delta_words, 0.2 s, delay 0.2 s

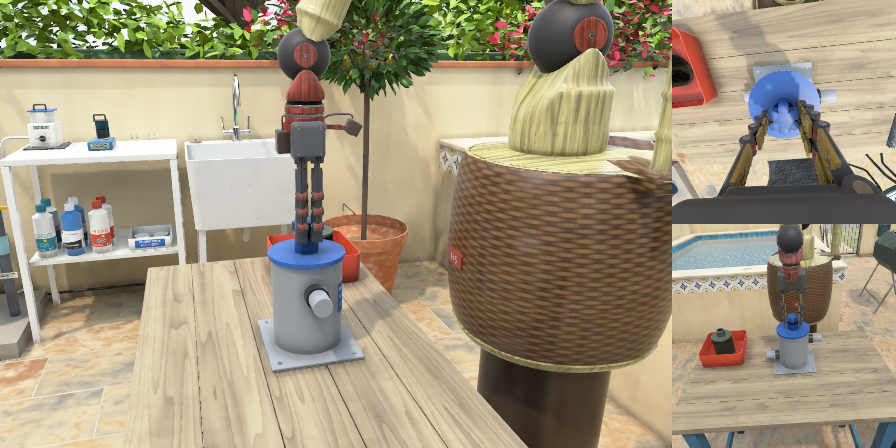R -50 270 855, 0 100 0, 23 0 -97, 44. Camera 1291, 0 30 95, 100 0 0

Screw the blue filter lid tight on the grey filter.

R right 1 down 1 cw 50 close 10
